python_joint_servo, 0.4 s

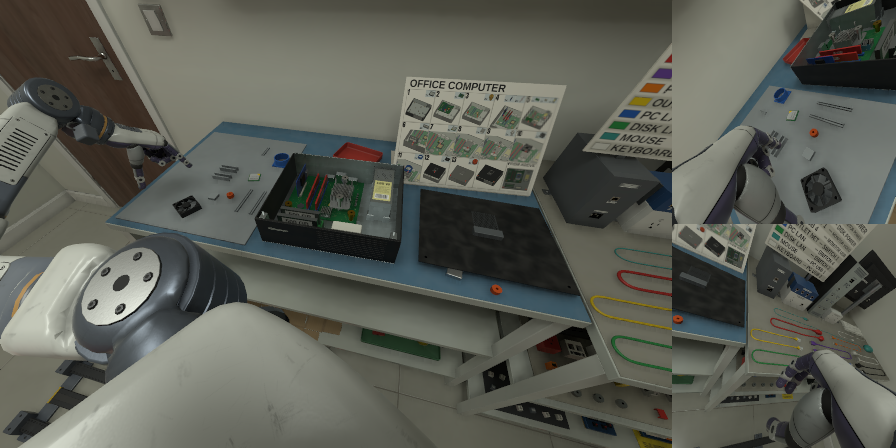R joints 121 78 -103 139 75 -79 63, 421 -270 186, 0 0 -100, 100 0 0, 37, tips 15 20 124, 24 73 125, 6 73 125, -10 40 66, -22 39 60. L joints 103 133 -85 87 105 -77 -44, 161 723 129, 0 0 -100, -100 -6 0, 71, tips 15 11 123, 15 -105 124, 6 -43 78, -10 -40 66, -22 -39 59. Torso joints 597. Base. Head 45 48. Camera 106 56 507, 47 48 -74, 71 -70 0
right.servo_j([2.114, 1.364, -1.800, 2.430, 1.306, -1.376, 1.094])
right.gripper.move(0.037)
right.move_thumb(0.015, 0.020, 0.124)
right.move_index(0.024, 0.073, 0.125)
right.move_middle(0.006, 0.073, 0.125)
right.move_ring(-0.010, 0.040, 0.066)
right.move_little(-0.022, 0.039, 0.060)
left.servo_j([1.802, 2.314, -1.485, 1.515, 1.837, -1.343, -0.760])
left.gripper.move(0.071)
left.move_thumb(0.015, 0.011, 0.123)
left.move_index(0.015, -0.105, 0.124)
left.move_middle(0.006, -0.043, 0.078)
left.move_ring(-0.010, -0.040, 0.066)
left.move_little(-0.022, -0.039, 0.059)
torso.move(0.597)
base.move(0.000, 0.000, 0.000)
head.move(0.789, 0.837)

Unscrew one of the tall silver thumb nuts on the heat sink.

right.move_ring(-0.010, 0.040, 0.065)
right.move_little(-0.021, 0.039, 0.059)
left.servo_j([1.810, 2.297, -1.492, 1.519, 1.860, -1.370, -0.811])
left.gripper.move(0.059)
left.move_thumb(0.015, 0.000, 0.125)
left.move_index(0.015, -0.093, 0.126)
left.move_middle(0.006, -0.043, 0.075)
left.move_little(-0.021, -0.039, 0.059)
head.move(0.787, 0.837)
